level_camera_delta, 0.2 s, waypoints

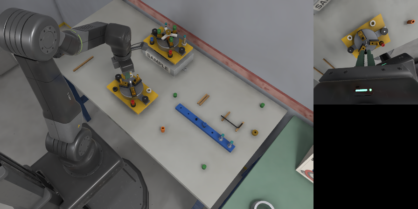R -139 895 653, 1 100 -1, 37 -1 -93, 8. Base. Camera 1068, -1 87 49, 100 1 0

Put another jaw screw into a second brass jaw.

R484529507500502500492 B500500499
